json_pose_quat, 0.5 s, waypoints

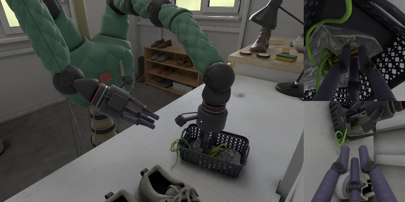R 571 -169 141, 63 58 -52, 33 41 85, 18. L 682 -35 19, -3 1 -100, -97 26 4, 14. Camera 877 -496 440, -60 65 -47, 74 67 -2
{"right": {"position": [0.571, -0.169, 0.141], "rotation": [0.214, 0.319, 0.813, 0.438], "gripper": 0.018}, "left": {"position": [0.682, -0.035, 0.019], "rotation": [0.011, 0.610, -0.792, -0.014], "gripper": 0.014}}

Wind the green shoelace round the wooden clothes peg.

{"left": {"position": [0.682, -0.034, 0.018], "rotation": [0.012, 0.610, -0.792, -0.015], "gripper": 0.000}}
